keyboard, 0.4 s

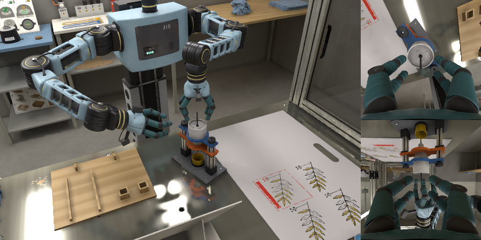R -76 557 778, 83 42 36, -41 1 91, 30, tips 19 -23 131, 19 23 131, -19 23 131, -19 -23 131. L 36 562 839, 0 100 -1, -100 0 -2, 55, tips 18 35 131, 19 -36 131, -19 -36 132, -19 36 131. Base. Camera 794, -2 57 82, 100 4 0

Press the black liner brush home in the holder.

L> r2 w4 x36 thumb 0 -15 0 index 0 15 0 middle 0 15 0 ring 0 -15 0
